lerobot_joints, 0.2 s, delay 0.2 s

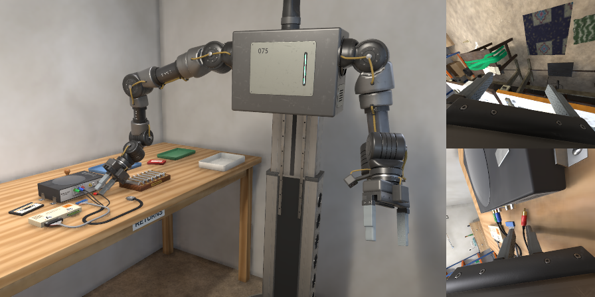R joints 11 78 -109 81 57 -19 4, 261 -692 30, 73 -25 -63, -64 6 -77, 22. L joints 1 12 1 125 20 -99 42, 467 363 155, 47 13 -87, -77 54 -33, 110. Torso joints 865. Base. Camera 1283 360 520, -87 -43 -22, -44 90 1
{"right_j1.pos": 10.5, "right_j2.pos": 78.1, "right_j3.pos": -108.6, "right_j4.pos": 81.0, "right_j5.pos": 56.9, "right_j6.pos": -18.9, "right_j7.pos": 4.0, "right_grip.pos": 20, "left_j1.pos": 0.7, "left_j2.pos": 11.7, "left_j3.pos": 0.5, "left_j4.pos": 125.4, "left_j5.pos": 20.3, "left_j6.pos": -98.7, "left_j7.pos": 42.0, "left_grip.pos": 100, "t1.pos": 864.7, "forward.pos": 0.0, "left.pos": 0.0, "turn_left.pos": 0.0}

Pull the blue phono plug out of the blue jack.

{"right_j1.pos": 14.0, "right_j2.pos": 83.2, "right_j3.pos": -106.2, "right_j4.pos": 84.4, "right_j5.pos": 51.2, "right_j6.pos": -16.6, "right_j7.pos": 4.3, "right_grip.pos": 20, "left_j1.pos": 0.7, "left_j2.pos": 11.8, "left_j3.pos": 0.4, "left_j4.pos": 125.3, "left_j5.pos": 20.2, "left_j6.pos": -98.7, "left_j7.pos": 42.1, "left_grip.pos": 100, "t1.pos": 864.6, "forward.pos": 0.0, "left.pos": 0.0, "turn_left.pos": 0.0}
